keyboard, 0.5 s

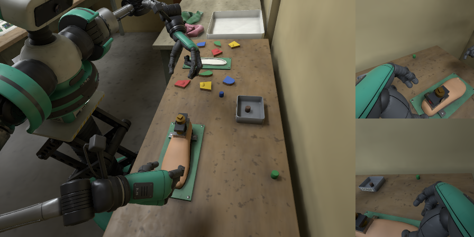R -76 451 287, 18 64 75, 97 0 -23, 33, tips 15 14 124, 15 79 126, 6 44 74, -10 40 66, -21 40 59. L -30 384 609, -31 77 -56, -87 1 50, 60, tips 15 -9 125, 23 -84 126, 6 -84 125, -10 -41 66, -22 -39 60. Base. Camera 595, -8 70 71, 99 11 0

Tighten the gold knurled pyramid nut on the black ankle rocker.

esc
